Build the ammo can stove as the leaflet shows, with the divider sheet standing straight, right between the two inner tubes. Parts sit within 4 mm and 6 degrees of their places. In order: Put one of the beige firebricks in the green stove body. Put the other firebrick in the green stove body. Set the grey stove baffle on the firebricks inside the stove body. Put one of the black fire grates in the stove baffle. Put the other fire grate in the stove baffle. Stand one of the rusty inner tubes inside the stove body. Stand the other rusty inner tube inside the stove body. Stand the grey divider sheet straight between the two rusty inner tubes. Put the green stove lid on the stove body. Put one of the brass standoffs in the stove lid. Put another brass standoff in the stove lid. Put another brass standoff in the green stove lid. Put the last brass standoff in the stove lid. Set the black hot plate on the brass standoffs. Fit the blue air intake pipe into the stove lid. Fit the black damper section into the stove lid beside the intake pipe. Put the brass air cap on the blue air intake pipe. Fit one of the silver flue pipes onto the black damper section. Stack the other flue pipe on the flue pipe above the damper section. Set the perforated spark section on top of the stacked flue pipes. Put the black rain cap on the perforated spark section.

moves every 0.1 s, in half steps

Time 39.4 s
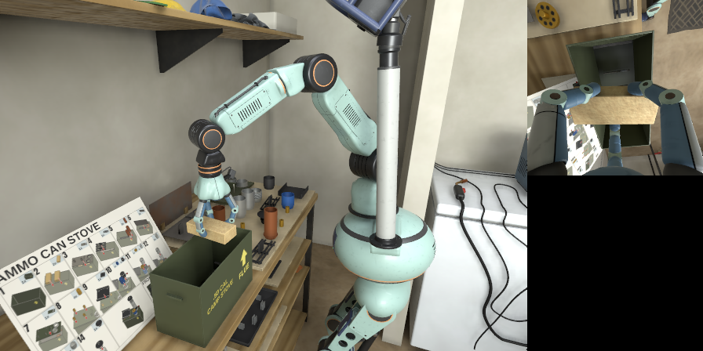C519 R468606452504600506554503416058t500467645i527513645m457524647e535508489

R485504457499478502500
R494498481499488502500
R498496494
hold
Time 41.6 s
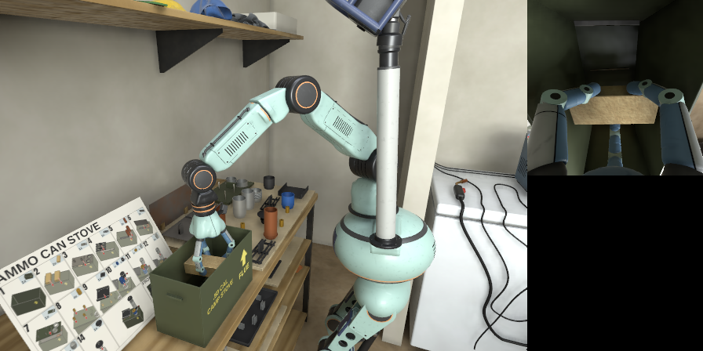C519 R467632447510599500560494421058t500467645i527512645m458524647e523521483

R502572499
R502568499
R500550500
R500534500i487502496m523484494
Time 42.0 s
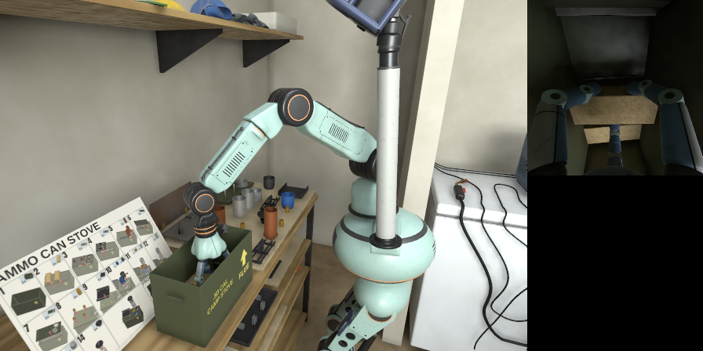C519 R467647447510599500560494421058t500467645i527512645m458524647e519529481

R500514500
R500502500
hold
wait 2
R500498500
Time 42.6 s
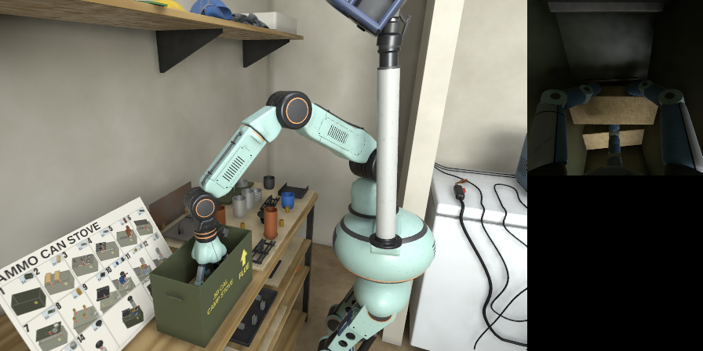C519 R467649447510600500560494421058t500467645i526512644m457523647e518530481

R500502500499498504500
R501506502
R501508502499498502500i488502497
R500508500
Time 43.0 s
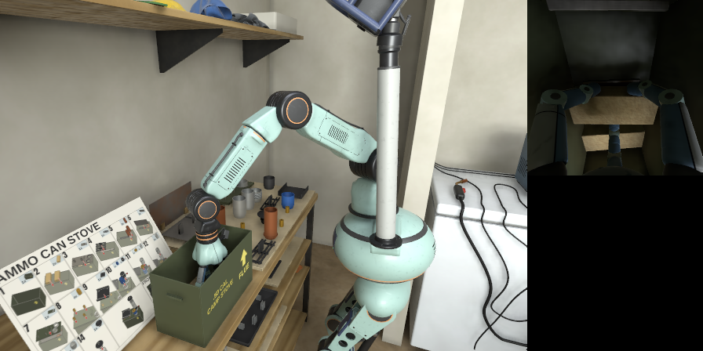C519 R467651448508600500562495421058t500467645i526512644m457523647e518530481

R500508500
R500508500
R500508500
R499508498
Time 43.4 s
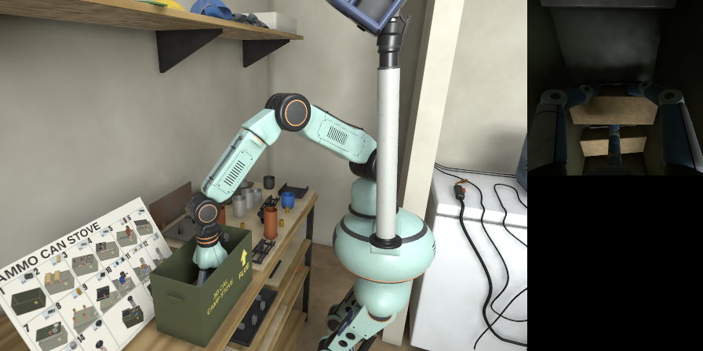C519 R467653447508600500562495421058t500468645i526513645m456523647e517532480

R500508500
R500506500t500508498i490496496m526487494
hold
hold
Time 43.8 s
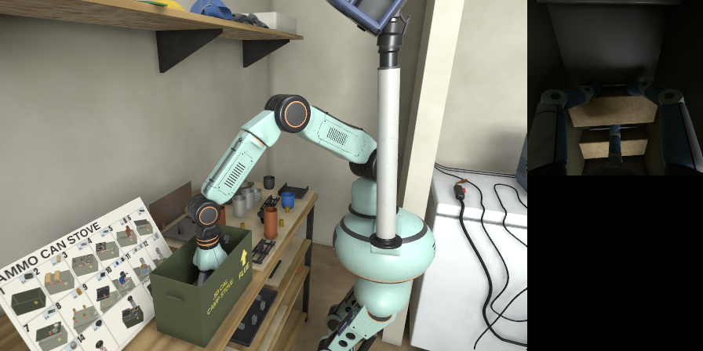C519 R467655447507600500562496421057t500469645i527511644m457524647e517532480

R500498500500500500500t500507498i489499497m524485494
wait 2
Ri489501497m523484494
R500498500
hold
Ri488502497m523483494
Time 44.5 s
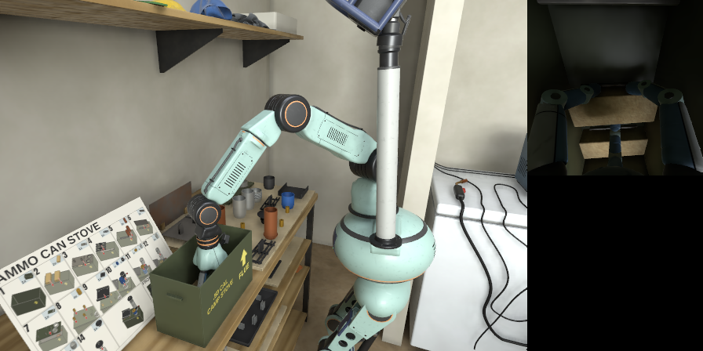C519 R467654447507600500562496421057t500469645i527511644m458524647e517532480

hold
Ri490500497m522484494
R500500500500500500500t500503499i495501499m511492498
Rt500499500i501500500m500501500
Rt500498500i502501500m498501500
Rt500496500i504502500m497502500
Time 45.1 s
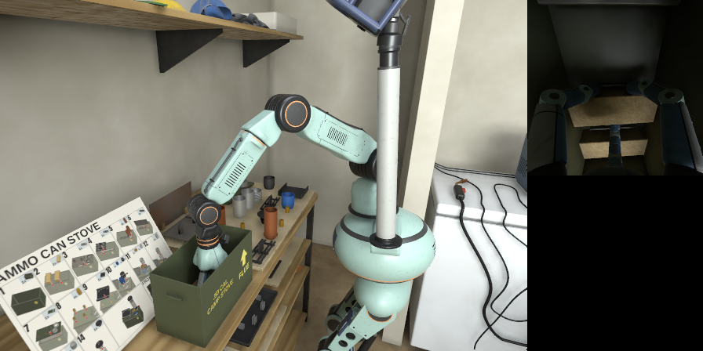C519 R467654447507600501562496421061t500467645i528511644m455525647e517532480

Rt500485501i515511501m492505500
Rt500482501i516513501m492505499
Rt500487501i512510501m497503499
Rt500495501i505505501m503499500
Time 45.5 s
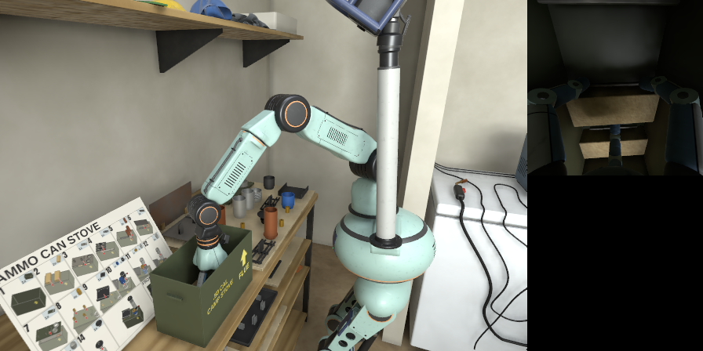C519 R467654447507600500562496421089t500450646i542523646m449530646e517532480

R500494500t500500501m507496500
R500482500499500498500m508495500
R500464500
R500446500
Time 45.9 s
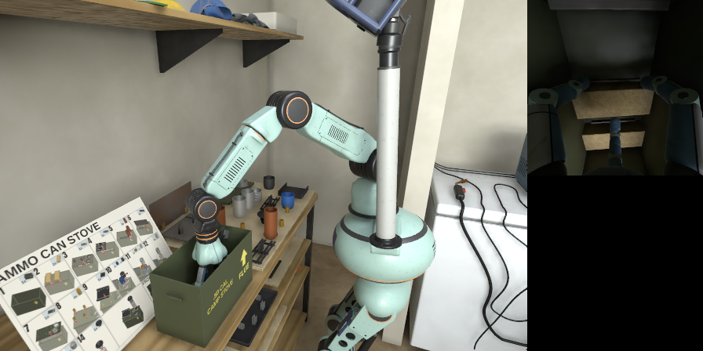C519 R467649447508600500562495421084t500450647i543524646m456525646e518530481

R501428502
R501412502
R500408500i500501500
R500408500
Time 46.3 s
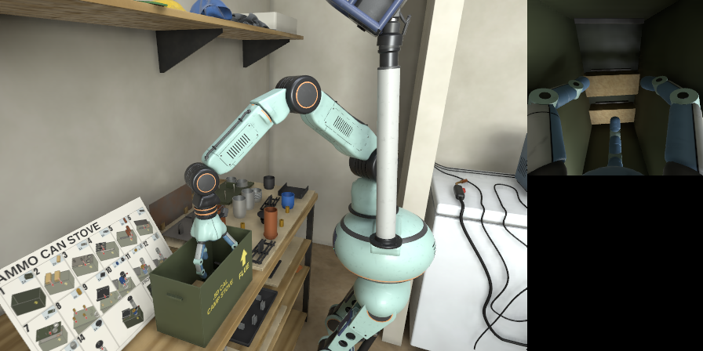C519 R467630447508600500562495421083t500450647i543525646m457525646e524520484

R500410500
R500416500
R499432502
R499450502
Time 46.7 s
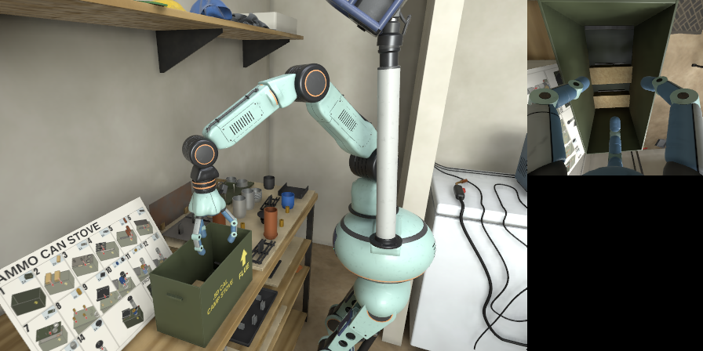C519 R467613448508600500562495421083t500450647i543525646m457525646e530513487

R498472501
hold
R500500500
hold
hold
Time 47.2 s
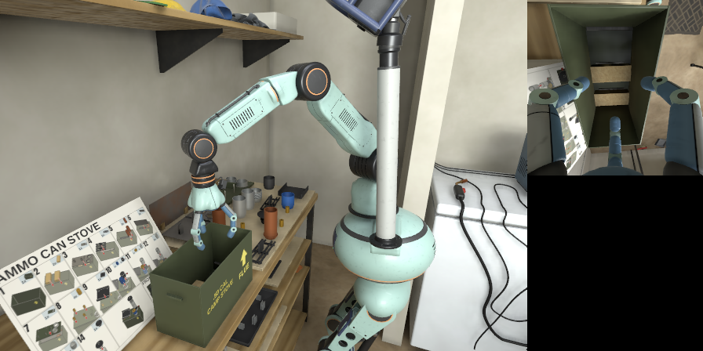C519 R467611448508600500562495421083t500450647i543525646m457525646e531512487

R502490514500498500500t500507500i494496500m506497500
R501480531501496502500t500512500i490494500m510494500
R494482556502492501500t500512500i490494500m510494500
R484490580502488501500t500512500i490494500m510494500
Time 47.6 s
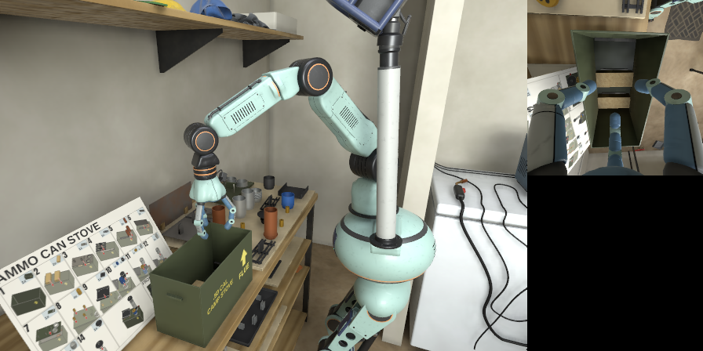C519 R466608457507600501565496424061t500462647i534520647m466519647e532509491

R476500595505486503500t500513500i490494500m510494500
R473504598505484503500t500511500i490494500m510494500
R473510598505484503500t500506500i496498500m504498500
R471512597505484503500t500503500i495498500m504498500
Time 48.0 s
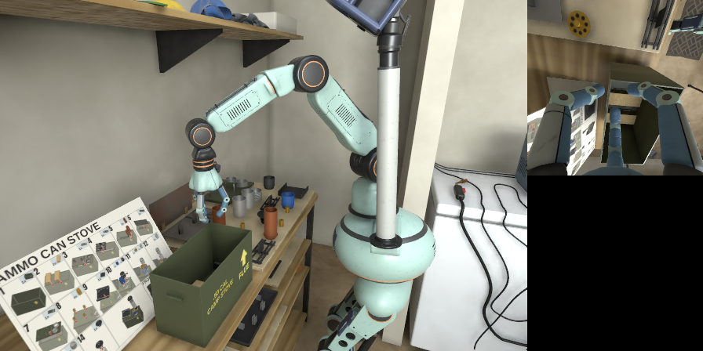C519 R460609478505600504574500433040t500474647i525514647m475514647e531508499

R469512599505484503500t500504499i497498499m503498499
R470514601507484502500t500508497i491495497m509495497
R472514600507484502500t500502499i497498499m503499499
R471514597505484503500t500497501i500500501m500500501
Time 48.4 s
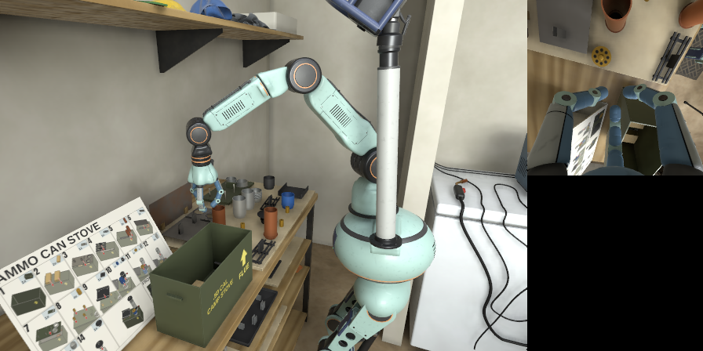C519 R453612500503600508582503442028t500479645i519511645m481511645e529509507

R471514597505484503500
R469516599507484502500
R469518597507484502500
R468522595507484502500
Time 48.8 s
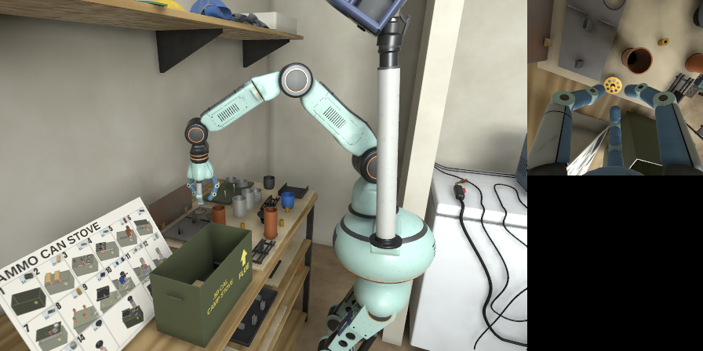C519 R447616522500599512588506453033t500475647i521512647m479512647e524513515

R466526594507486502500
R464536590505486503500
R462546580504488501500
R460556575504488501500
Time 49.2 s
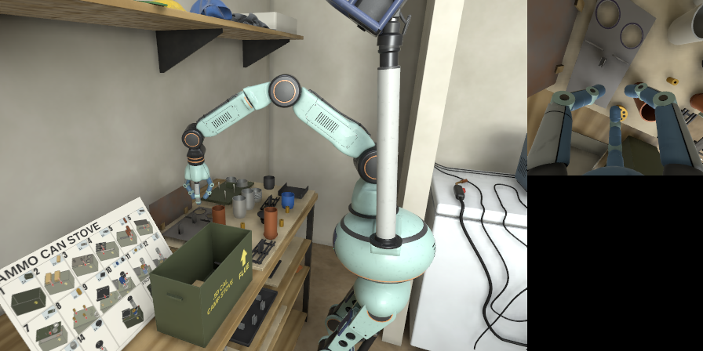C519 R438625541498599515592507462033t500475647i521512647m479512647e518521523

R462562555504492501500
R467564537502496501500
R475554520502498501500
R484540509
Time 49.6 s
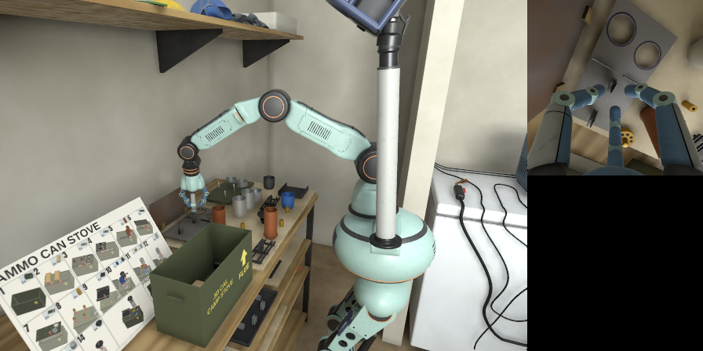C519 R432637549498599517594508465033t500475647i521512647m479512647e510533527

R492520500
hold
hold
R500500500
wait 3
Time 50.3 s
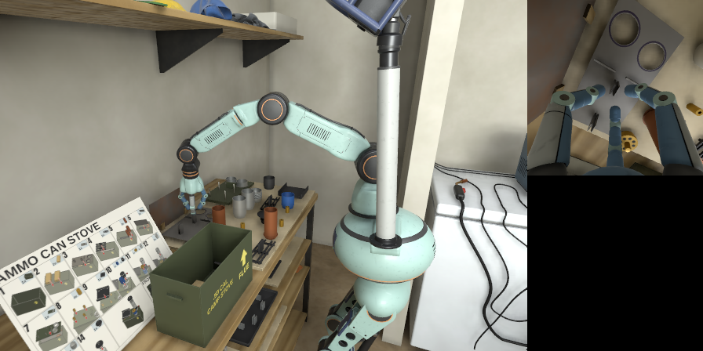C519 R431639549497599517593508465033t500475647i521512647m479512647e509536527

R502514501
R503530503
R501538502
R500538500
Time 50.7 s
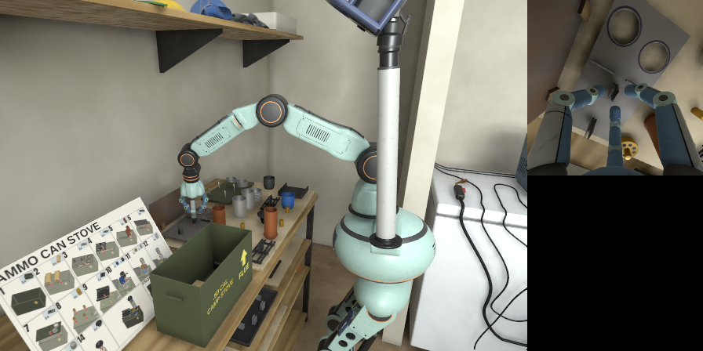C519 R432644549498599517593508465033t500475647i521512647m479512647e508538528

R502534499
R500526500
R500514500
hold
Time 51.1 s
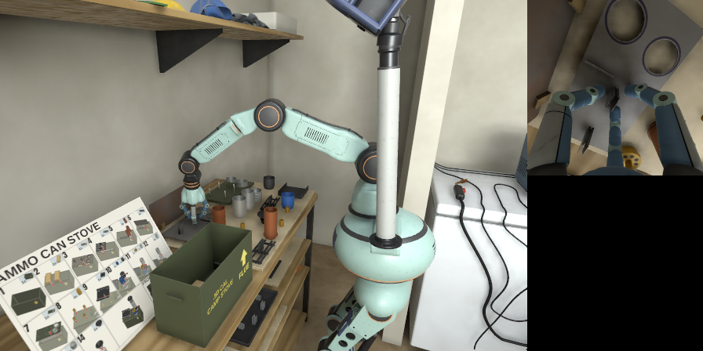C519 R432650549498599517593508465033t500475647i521512647m479512647e506541528

hold
Rt500506500i496498500m504498500
hold
Rt500506500i496497500m504497500
Rt500506500i496497500m504497500
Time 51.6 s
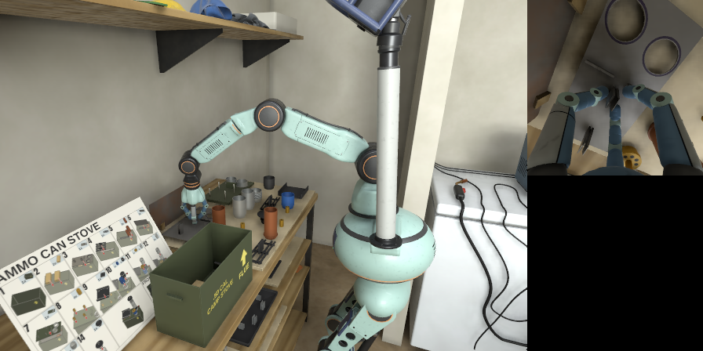C519 R432650549497599517593508465024t500481647i518510647m482510647e506541528

Rt500506500i496497500m504497500
Rt500506500i495498500m505498500
Rt500501500i495498500m505498500
Rt500500499i495498500m505498500
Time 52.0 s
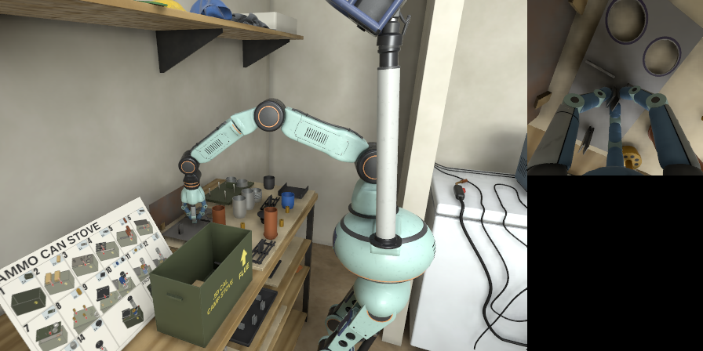C519 R432650549497599517593508465015t500485648i513508647m486508647e506541528

Rt500507497i494496497m506496497
Rt500520490i482488487m518489487
Rt500529483i472482476m528482476
Rt500532479i473481474m528481474
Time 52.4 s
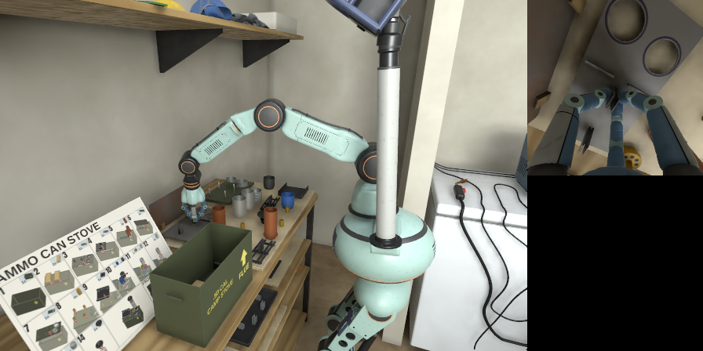C519 R432650549497599517593508465005t500486647i506507644m494507643e506541528

Ri474481475m526481476
Rt500530480
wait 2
R500478500
R502456499
